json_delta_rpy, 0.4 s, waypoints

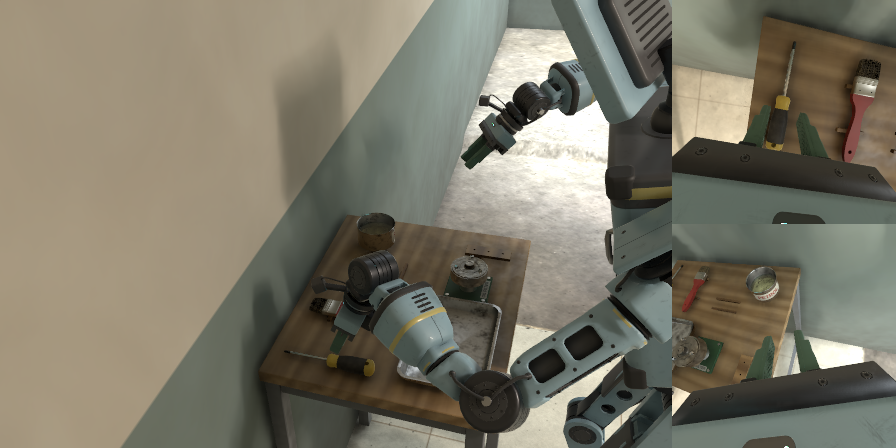R 434 -367 182, 64 29 -71, 41 -91 0, 29. L 582 226 81, 37 -2 -93, -4 -100 0, 38. Base. Camera 209 1133 1053, 30 -76 -57, -94 -33 -7

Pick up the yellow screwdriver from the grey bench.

{"right": {"rotation": {"roll": -0.3, "pitch": 0.0, "yaw": 0.1}}, "left": {"position": {"x": 4.7, "y": 1.6, "z": -20.0}, "grip": 0.32}, "base": {"forward": 0.7, "left": -0.6, "turn_left": 0.0}}
